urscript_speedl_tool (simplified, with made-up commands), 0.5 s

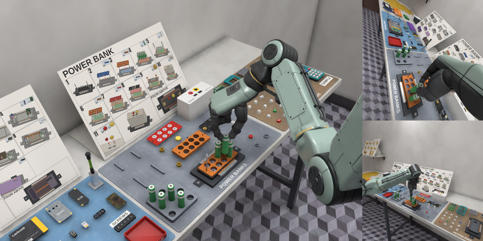R 104 716 806, -1 100 -1, -100 -1 -5, 4, tips 19 40 148, 22 72 150, 8 54 76, -13 51 67. Base. Camera 1665, -2 64 77, 100 3 0

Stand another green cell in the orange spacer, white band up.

speedl(in_tool([0.000, 0.000, 0.013, 0.00, 0.00, 0.00]), a=5)
rq_move(255)
set_thumb([0.002, 0.002, -0.001])
set_index([0.000, 0.000, 0.000])
set_middle([0.000, 0.000, 0.000])
set_ring([0.000, 0.000, 0.000])
set_base([0.000, 0.000, 0.000])
